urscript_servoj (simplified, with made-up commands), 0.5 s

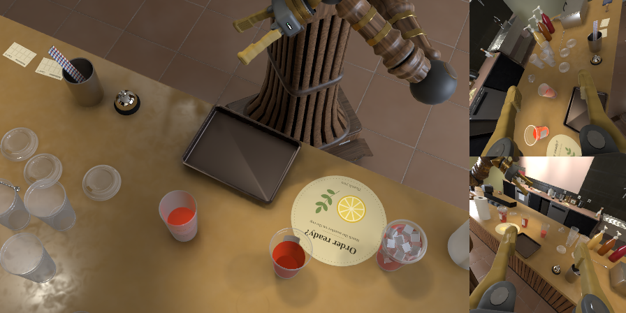R joints 147 70 39 132 12 -20 89, 394 -120 508, 28 95 -15, 96 -29 -1, 100. L joints 158 99 63 145 76 76 22, 390 351 511, 86 -7 -50, -26 -91 -33, 100. Torso joints 601. Camera 655 1018 1468, -15 -40 -90, -93 37 -1
right: servoj([2.5611, 1.2244, 0.6759, 2.3028, 0.2171, -0.3555, 1.5516])
right: rq_move(0)
left: servoj([2.7549, 1.7299, 1.1020, 2.5258, 1.3191, 1.3333, 0.3892])
left: rq_move(0)
set_torso([0.601])

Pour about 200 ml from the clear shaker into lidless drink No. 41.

right: servoj([2.5644, 1.2241, 0.6747, 2.3034, 0.2172, -0.3554, 1.5537])
left: servoj([2.5307, 1.7282, 0.7988, 2.5001, 0.7225, 1.0764, 0.7274])
